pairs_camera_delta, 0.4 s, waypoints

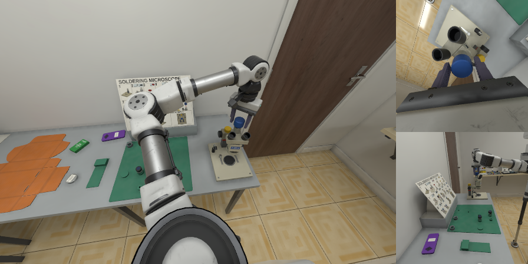R 180 -43 578, 0 70 71, -81 -41 41, 55. Base. Camera 678, 0 -70 -72

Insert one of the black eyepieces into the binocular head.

position x=-18 y=-33 z=-42 rotation rx=+0.1 ry=-2.3 rz=-2.1 grip=-5 | base forward=+0 left=+0 turn_left=+0.0
